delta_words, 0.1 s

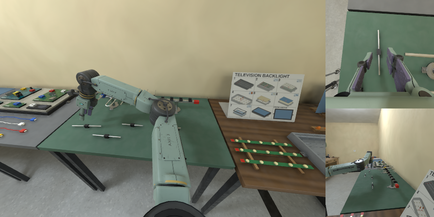R -443 405 468, -47 88 1, 3 0 100, 38. Base. Camera 504, 0 61 79, 100 0 0

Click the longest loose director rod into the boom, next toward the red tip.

R left 9 down 22 near 4 ccw 2 B500500500
